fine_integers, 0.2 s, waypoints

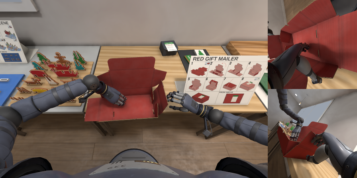R 404 -192 897, 37 73 -57, 24 52 82, 51, tips 15 14 124, 21 82 125, 4 79 125, -12 80 122, -28 82 109. L 484 122 837, 59 -4 -80, 57 72 39, 96, tips 14 21 118, 16 -117 117, 4 -116 120, -12 -112 119, -28 -109 99. Base. Head 0 56. Camera 119 0 1448, 57 0 -82, 0 -100 0
40440,-19220,89729,5847,25380,13218,5145,1505,1430,12411,2090,8208,12509,408,7944,12485,-1226,7995,12186,-2758,8200,10931,48396,12160,83700,9558,23355,2643,9600,1444,2068,11765,1591,-11699,11683,366,-11612,11986,-1223,-11174,11885,-2825,-10869,9932,0,0,0,1,9687

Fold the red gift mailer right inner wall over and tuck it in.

42131,-17708,90431,4005,26829,12881,5208,1485,1436,12393,2088,8273,12519,408,7955,12455,-1230,8033,12183,-2760,8139,10943,48524,12445,82756,9583,23297,3058,9600,1555,2070,11770,2112,-11745,11726,447,-11581,11998,-1215,-11156,11891,-2903,-10871,9914,0,-1,4,10,9686
